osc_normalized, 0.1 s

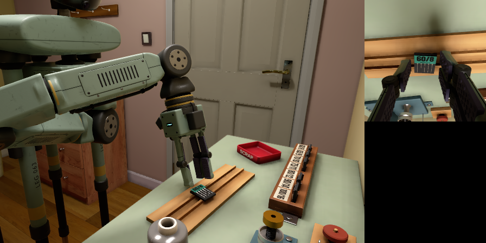R 583 -100 959, 30 -13 -94, 39 92 -1, 40. Base. Camera 734 -570 1226, -35 89 -29, 93 37 1

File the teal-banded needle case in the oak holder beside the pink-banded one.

[-0.001, 0.000, -0.018, -0.001, -0.001, -0.023, 0.33, 0.000, 0.000, 0.000]
